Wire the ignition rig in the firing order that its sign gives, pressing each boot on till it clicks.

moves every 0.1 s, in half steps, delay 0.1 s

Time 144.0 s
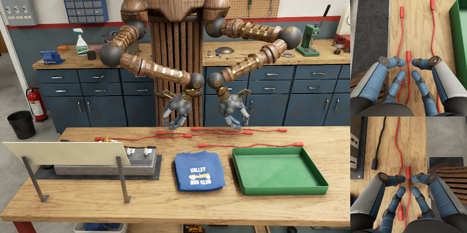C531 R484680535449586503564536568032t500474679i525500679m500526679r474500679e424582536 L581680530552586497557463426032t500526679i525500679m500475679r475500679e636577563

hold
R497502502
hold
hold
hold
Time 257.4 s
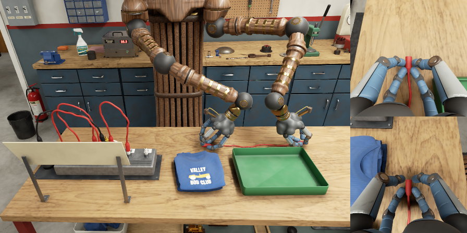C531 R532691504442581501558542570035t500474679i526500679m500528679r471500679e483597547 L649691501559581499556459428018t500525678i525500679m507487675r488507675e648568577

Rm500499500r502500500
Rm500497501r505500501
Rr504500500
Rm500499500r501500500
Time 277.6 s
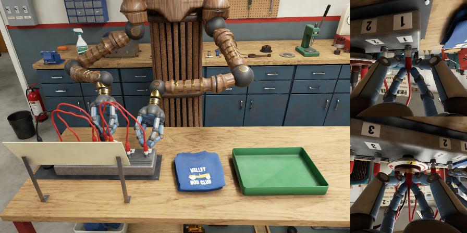C531 R414656483510556418577443471022t500474679i526500679m506516677r489493676e340626623 L461665472482556419578559523020t500526679i525500679m506486676r487505676e578615540

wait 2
Rm496492496r507504496 Lm496507496r507496496
Rm500499500r501500500 Lm499500500r500499500
Rt500499500i501500500m500501500r499500500 Lt500501500i501500500m500499500r499500500
Rt500498500i502500500m499502500r498501500 L502502503t500502500i502500500m499498500r498499500
Rt500497500i503500500m499502500r497501500 Lt500503500i503500500m499497500r497499500
Rt500496500i504500500m499503500r497501500 Lt500504500i504500500m499496500r497499500
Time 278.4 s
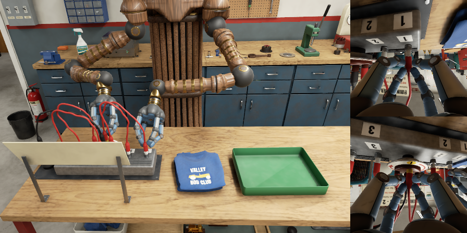C531 R414656483510556418577443471025t500473679i526500679m507517678r488492676e340626623 L461664472482556419578559523022t500527679i526500679m507485675r486507676e578615540

Rt500495500i506500500m496513500r486504502 Lt500504500i505500500m497487502r486497502
Rt500498500i503500500m495515500r484505502 Lt500502500i503500500m496487502r486495502
Ri501500500m495510501r487505502 Lm496490502r489496502
Rt500501500r493503502 Lm497495502r494497502
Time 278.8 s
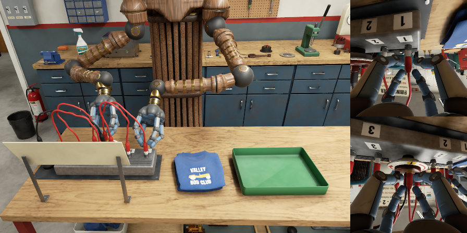C531 R414656483510556418577443471040t500468679i531500679m503527677r477496677e340626623 L461665472482556419578559523037t500531679i531500679m504475677r475504677e578615540

Rm498500501r497502501
Lm499499501
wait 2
R500496516 L504496516
R498490533 L507490533e504498500
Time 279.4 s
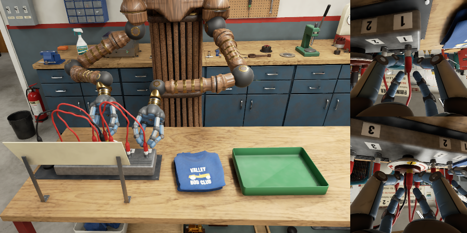C531 R414656483510556418577443471042t500469679i531500679m500531679r470500679e340626623 L461665472482556419578559523042t500531679i531500679m501470679r470501679e578615540

R495486551 L511486551m499500500e507498500
R493482564 L515482563e511502503
R486480572 L521480573e516504504
R482480577 L526480577e520506507
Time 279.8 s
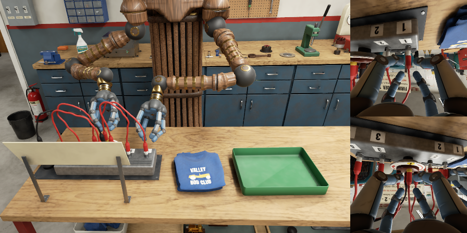C531 R413653493510556418577443471042t500469679i531500679m500531679r470500679e337626632 L464661481482556419578559523042t500531679i531500679m500470679r470501679e581614541

R479484576 L528484574e523506508
R477490569 L530488564
R478494554 L528494553
R481496543 L522496543
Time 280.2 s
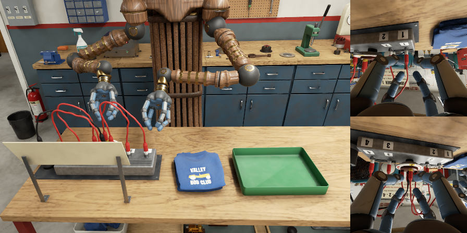C531 R409649508510555417577443472042t500469679i531500679m500531679r470500679e335622649 L470657496481556419577559523042t500531679i531500679m500470679r470501679e586615542

R487496530 L517498529
R493498520 L511498519
L506500510
hold
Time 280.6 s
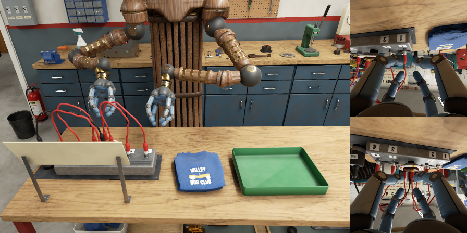C531 R406648515510556418577443471042t500469679i531500679m500531679r470500679e334620658 L473656503482556419577559523042t500531679i531500679m500470679r470501679e589616543

hold
hold
hold
hold
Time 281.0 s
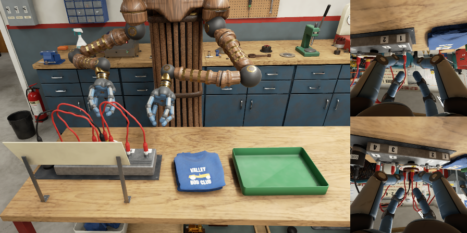C531 R405648515510556418577443471042t500469679i531500679m500531679r470500679e334620658 L474656503482556419578559523042t500531679i531500679m500470679r470501679e589617543

hold
hold
hold
hold
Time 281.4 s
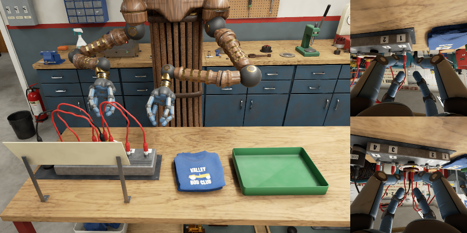C531 R405648515510556418577443471042t500469679i531500679m500531679r470500679e334620658 L474656503482556419578559523042t500531679i531500679m500470679r470501679e588617543

hold
hold
hold
hold
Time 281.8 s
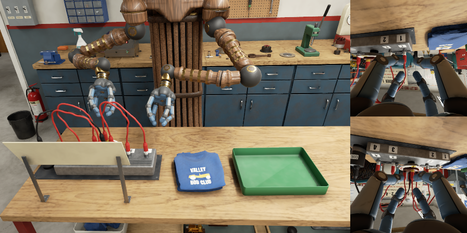C531 R405648515510556418577443471042t500469679i531500679m500531679r470500679e334620658 L474656503482556419578559523042t500531679i531500679m500470679r470501679e588617543

done
